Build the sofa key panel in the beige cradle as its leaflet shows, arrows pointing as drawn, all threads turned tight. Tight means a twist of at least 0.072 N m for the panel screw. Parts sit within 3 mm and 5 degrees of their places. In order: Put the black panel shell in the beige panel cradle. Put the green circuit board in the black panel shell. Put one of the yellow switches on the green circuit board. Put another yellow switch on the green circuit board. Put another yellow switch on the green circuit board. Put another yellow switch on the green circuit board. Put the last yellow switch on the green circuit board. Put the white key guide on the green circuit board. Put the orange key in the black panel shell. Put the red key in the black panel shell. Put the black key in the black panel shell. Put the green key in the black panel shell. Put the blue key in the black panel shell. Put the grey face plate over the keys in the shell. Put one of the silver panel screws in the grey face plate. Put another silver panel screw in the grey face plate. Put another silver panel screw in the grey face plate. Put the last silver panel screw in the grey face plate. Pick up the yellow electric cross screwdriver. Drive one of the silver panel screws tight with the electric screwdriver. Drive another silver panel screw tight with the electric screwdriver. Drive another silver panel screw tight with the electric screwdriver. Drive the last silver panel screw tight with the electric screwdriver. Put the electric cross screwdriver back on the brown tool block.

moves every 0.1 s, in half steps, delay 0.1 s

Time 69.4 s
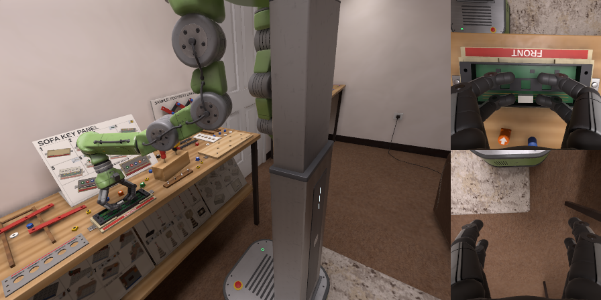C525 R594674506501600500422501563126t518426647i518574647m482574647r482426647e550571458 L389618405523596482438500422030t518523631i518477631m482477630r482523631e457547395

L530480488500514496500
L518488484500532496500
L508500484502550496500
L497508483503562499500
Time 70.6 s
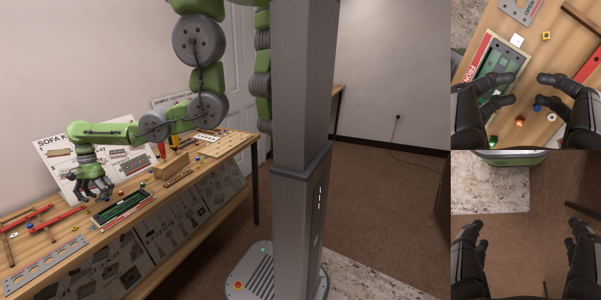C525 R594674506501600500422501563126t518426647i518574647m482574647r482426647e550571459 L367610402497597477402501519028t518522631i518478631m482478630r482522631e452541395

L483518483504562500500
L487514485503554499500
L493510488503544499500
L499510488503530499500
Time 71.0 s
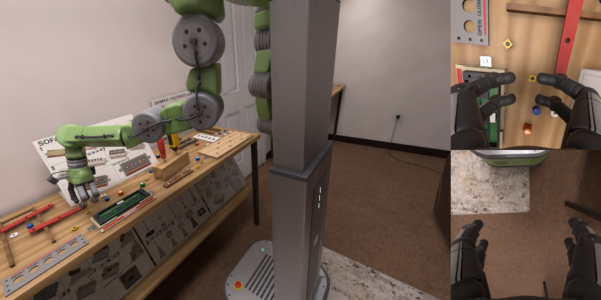C525 R594674506501600500422501563126t518426647i518574647m482574647r482426647e550571459 L356612400488598484423501563028t518522631i518478631m482478630r482522631e446539393

L503508488502516501500
L513506491
L521504492501502503500
hold
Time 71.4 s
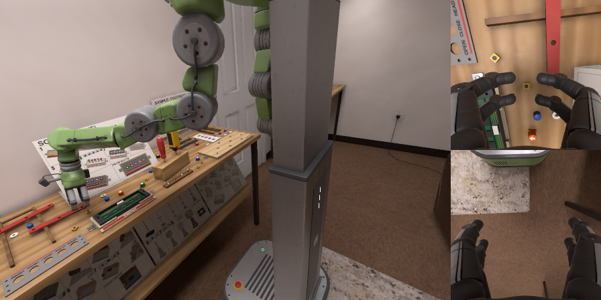C525 R594674506501600500422501563126t518426647i518574647m482574647r482426647e550571459 L352613400487598486430501572028t518522631i518478631m482478630r482522631e444538393

hold
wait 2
L529504494
hold
hold
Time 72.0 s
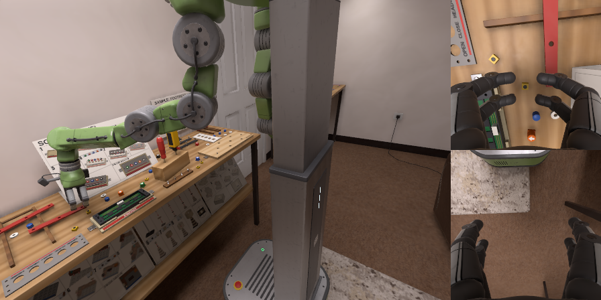C525 R594674506501600500422501563126t518426647i518574647m482574647r482426647e550571459 L351612400486598487430500572028t518522631i518478631m482478630r482522631e444538393

L529506494
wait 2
L528524491500502500500i500501500r500499500
L529542489t500498499i500504499m500503499r500496499
L529546489500502500500t500498500i500502500m500502500r500498500
L528538493t500499499i500502499r500498499
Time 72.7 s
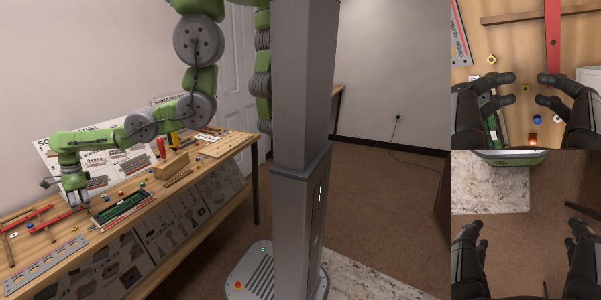C525 R594674506501600500422501563126t518426647i518574647m482574647r482426647e550571459 L351617399487598487431501573025t518521630i518480630m482479630r482521630e443540393

L528530493t500499499i500502499m500503499r500498499
L529522494t500501500i500501500m500501500r500499500
L530512492t500499500i500503499m500503499r500497499
Lt500499501i500500501m500500501r500500501
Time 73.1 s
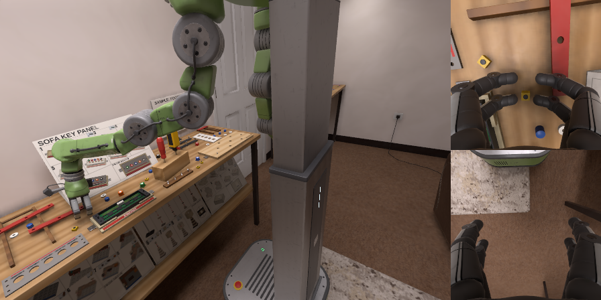C525 R594674506501600500422501563126t518426647i518574647m482574647r482426647e550571459 L351623399487598487432501573023t518520630i518481630m482481630r482519630e442541393

Lt500498500i500502500m500502500r500498500
Lt500498501i500501501m500501501r500499501
Lt500495501i500504501m500504501r500496501
Li500504501m500504501r500496501
Lt500496500i500505500m500505500r500495500
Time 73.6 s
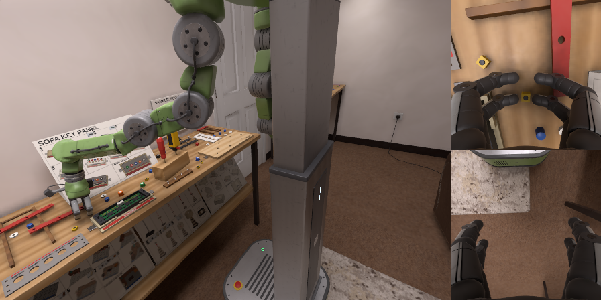C525 R594674506501600500422501563126t518426647i518574647m482574647r482426647e550571459 L351623399487598487432501573016t518516631i518484631m482483631r482516631e442542393

Lt500496500i500505500m500505500r500495500
hold
Lt500500499i500502499m500502499r500498499
Li500502498m500503498r500497498
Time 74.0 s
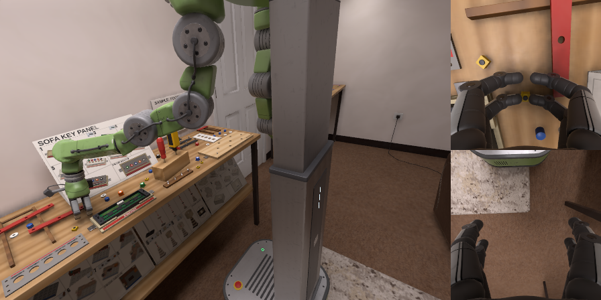C525 R594674506501600500422501563126t518426647i518574647m482574647r482426647e550571459 L351623399487598487432501573007t518512631i518489631m482487631r482512631e442541393

Lt500501499
hold
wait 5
L529490494
L529474494
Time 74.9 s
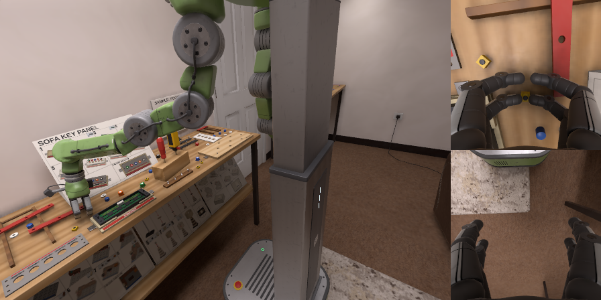C525 R594674506501600500422501563126t518426647i518574647m482574647r482426647e550571459 L351623399487598487432501573006t518513630i518491629m482487630r482512630e442541393

L529460494
L534456494499494502500
L544464496500474500500
L552476498501454498500
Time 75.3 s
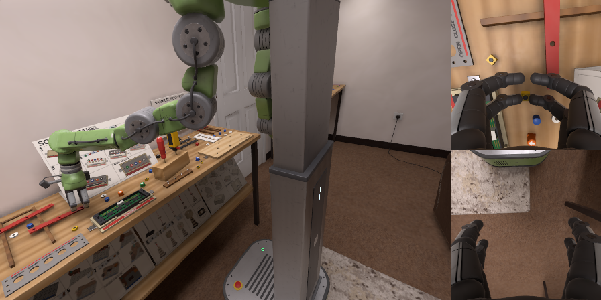C525 R594674506501600500422501563126t518426647i518574647m482574647r482426647e550571459 L352612400487598486426500567006t518513630i518491629m482487630r482512630e444539393

L566490500499440497500
L576502502499434497500
L584512504499430497500
L587518503499430497500
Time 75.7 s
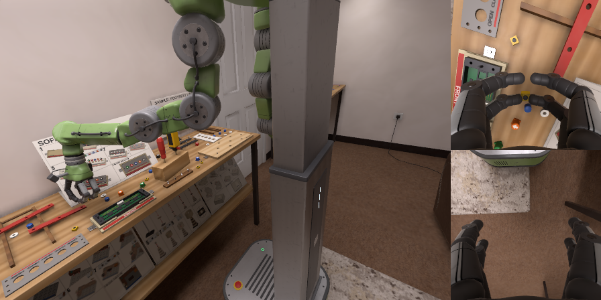C525 R594674506501600500422501563126t518426647i518574647m482574647r482426647e550571459 L360609402494598482403499526006t518513630i518491629m482487630r482512630e447540394

L588522501500430496500
L588528501499428493500
L588532501499430493500
L590534500499430493500
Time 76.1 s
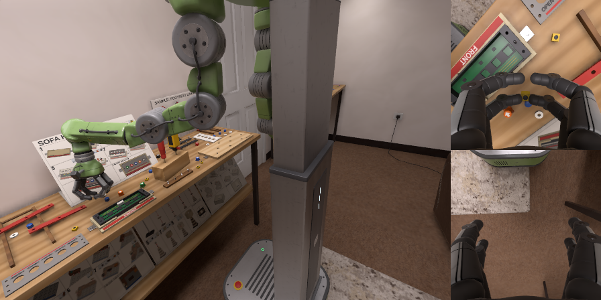C525 R594674506501600500422501563126t518426647i518574647m482574647r482426647e550571459 L370609405504598481403499474006t518513630i518491629m482487630r482512630e451542395

L589534499499432493500
L587536499499434493500
L583538497497442492500
L578540494497454492500
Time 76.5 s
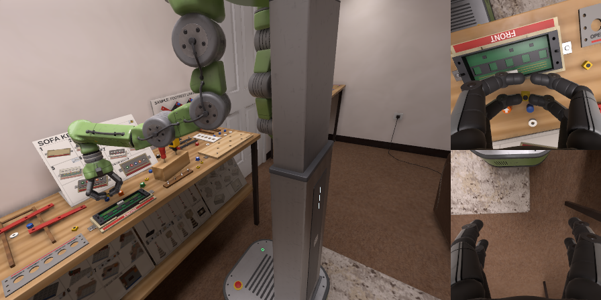C525 R594674506501600500422501563126t518426647i518574647m482574647r482426647e550571459 L379610407511598485423499436006t518513630i518491629m482487630r482512630e455545395

L571540494498468490500
L568538492500482491500
L558536489500492491500
L547534489
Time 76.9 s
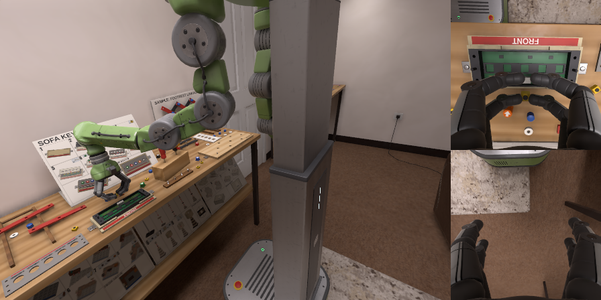C525 R594674506501600500422501563126t518426647i518574647m482574647r482426647e550571459 L385612408514598488438500422006t518513630i518491629m482487630r482512630e459547394

L543534487
hold
hold
hold
L542532486
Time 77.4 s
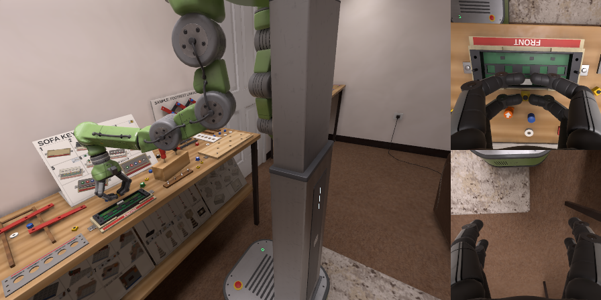C525 R594674506501600500422501563126t518426647i518574647m482574647r482426647e550571459 L385612408515598488438500422006t518513630i518491629m482487630r482512630e459547394

L542534486
hold
hold
hold
L556538475
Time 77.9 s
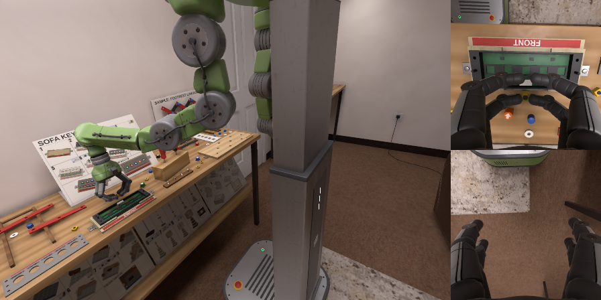C525 R594674506501600500422501563126t518426647i518574647m482574647r482426647e550571459 L385613408515598488438500422006t518513630i518491629m482487630r482512630e459547394

L569544461
L570546460498500495500
L562544467
L550540479
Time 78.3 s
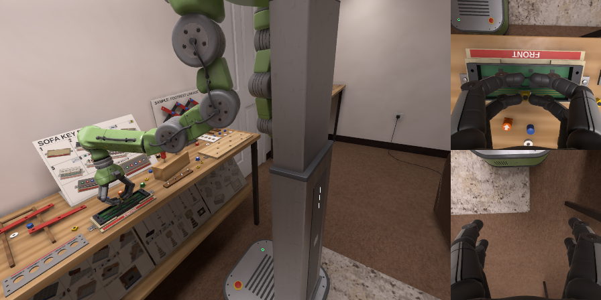C525 R594674506501600500422501563126t518426647i518574647m482574647r482426647e550571459 L391616403514598488438499422006t518513630i518491629m482487630r482512630e466551391

L536536488
L528532491
L526526492500500496500
L526522492
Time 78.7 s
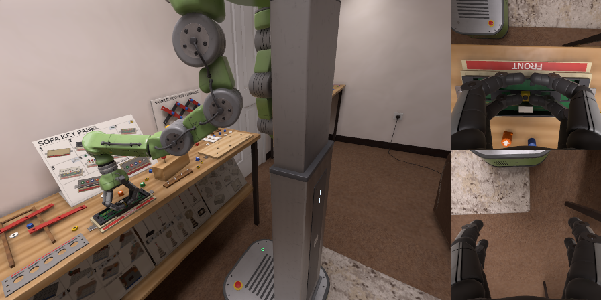C525 R594674506501600500422501563126t518426647i518574647m482574647r482426647e550571459 L393619402515598487438500422006t518513630i518491629m482487630r482512630e467552391

hold
Lt500501500i500498500m500501499r500499499
Lt500503500i500494501m500498500r500503500
Lt500504501i500492502m500495501r500505501
